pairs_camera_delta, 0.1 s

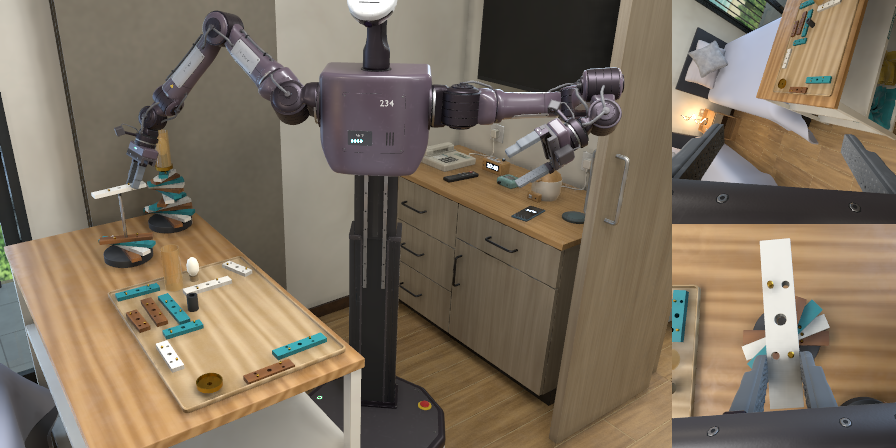R -622 -125 2011, -33 93 13, -62 -32 72, 29. L 397 -125 1438, -86 50 12, 39 49 78, 110. Base. Camera 951, 0 -91 -41

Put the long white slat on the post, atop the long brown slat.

R: position x=+1 y=+5 z=+1 rotation rx=-0.3 ry=-0.2 rz=+0.6 grip=-29 | L: position x=+0 y=+0 z=+0 rotation rx=+0.1 ry=+0.0 rz=+0.0 | base forward=+0 left=+0 turn_left=+0.0
